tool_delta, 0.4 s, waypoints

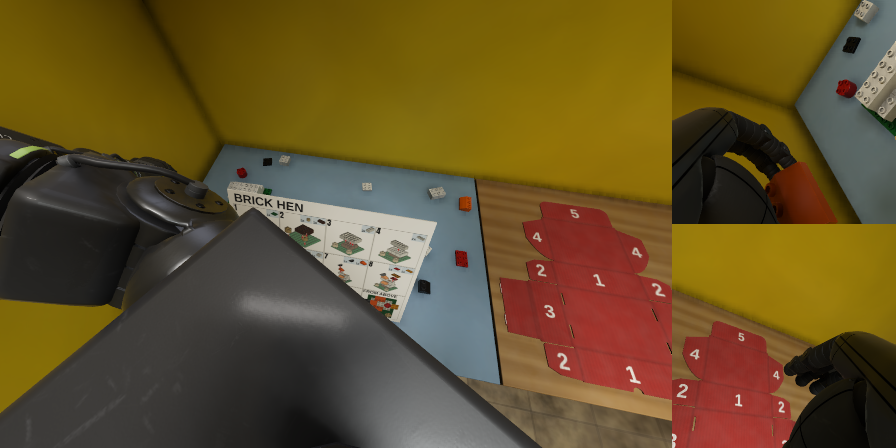R 519 226 32, 0 100 0, 65 0 76, 81, tips 13 -10 103, 18 89 104, 3 90 105, -11 90 102, -24 88 86. L -403 441 336, -33 94 8, -14 3 -99, 43, tips 13 -8 105, 20 -64 105, 6 -64 105, -8 -35 48, -18 -34 43. Base. Head 40 61. Camera 1488, 0 88 48, 100 0 0

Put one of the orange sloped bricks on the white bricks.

R500502501 L519473462518502557485t501487499i499506499m500506498r500500500l500499499 B500500500 E500500
